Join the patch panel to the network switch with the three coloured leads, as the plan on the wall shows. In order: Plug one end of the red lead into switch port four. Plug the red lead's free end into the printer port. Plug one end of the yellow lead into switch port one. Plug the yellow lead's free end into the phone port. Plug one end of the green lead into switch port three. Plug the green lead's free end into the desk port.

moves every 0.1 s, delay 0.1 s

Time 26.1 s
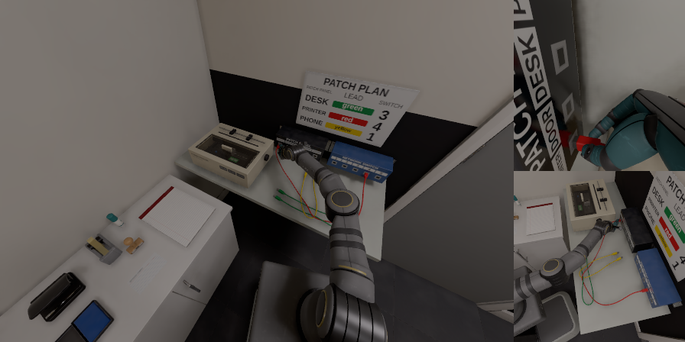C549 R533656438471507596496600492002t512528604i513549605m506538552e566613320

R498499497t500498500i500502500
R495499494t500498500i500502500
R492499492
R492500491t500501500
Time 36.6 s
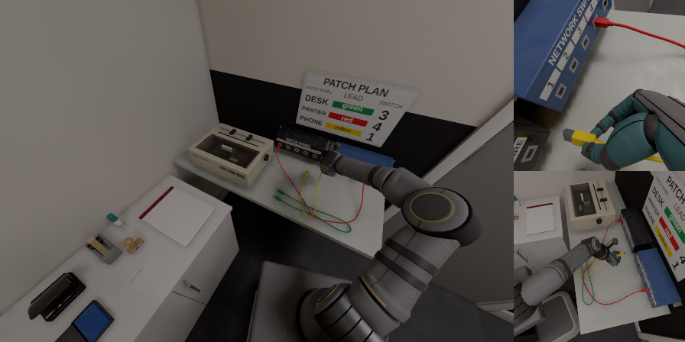C549 R580646393481551584567569473001t513530604i513549605m505538553e588573291

R524499486513505530500e536520463
R522505491513505530500e535529468
R519513500514506529500e533540479
R516519509513506528500
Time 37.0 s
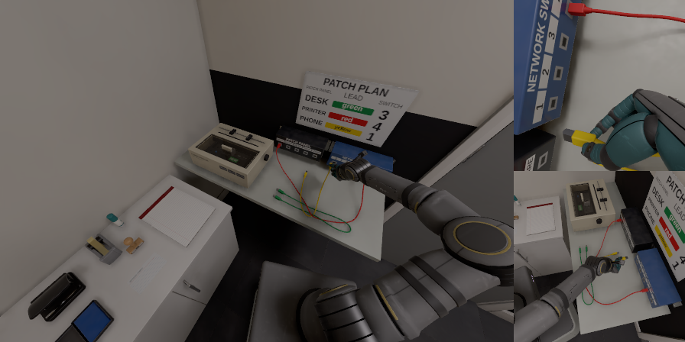C548 R588644389472529591536591482001t513530604i513549605m505538553e600578278

R514526517511505523500
R512528520509503518500
R509524518506502511500
R507518513504501506500
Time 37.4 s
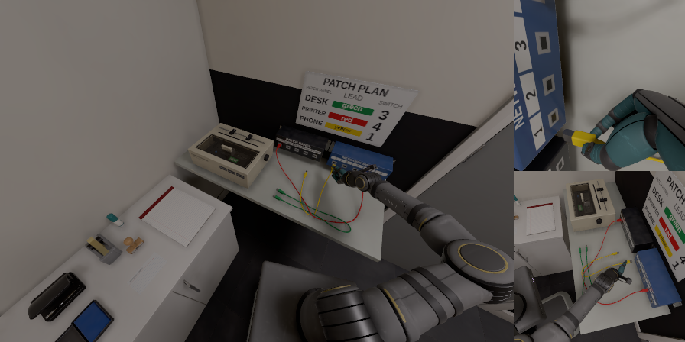C548 R593651394472508596506600494001t513530604i513549605m505538553e609596276

R504510506501501503500
hold
hold
hold
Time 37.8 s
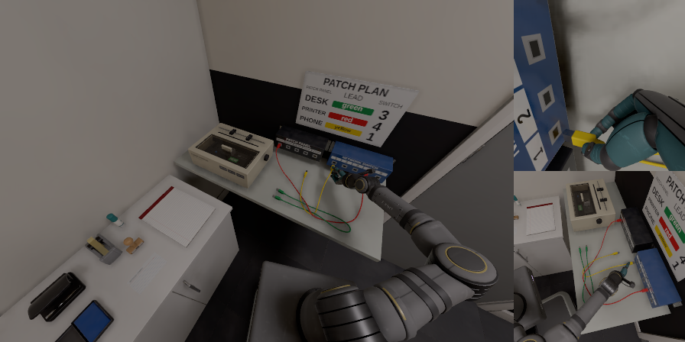C549 R595656397473503596500600497001t513530604i513549605m505538553e610604277

hold
hold
R499500501
hold
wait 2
